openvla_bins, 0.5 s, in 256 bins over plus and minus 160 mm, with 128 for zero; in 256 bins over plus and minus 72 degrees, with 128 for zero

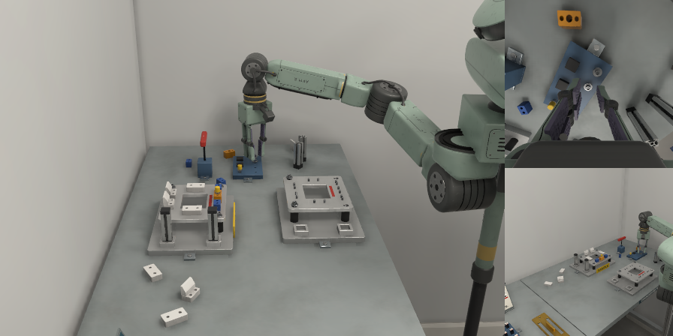R 8 -49 1644, 1 92 40, 86 -21 47, 27. Base. Camera 669, -1 -92 -40

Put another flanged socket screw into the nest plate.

128 136 131 128 128 128 57 128 128 128
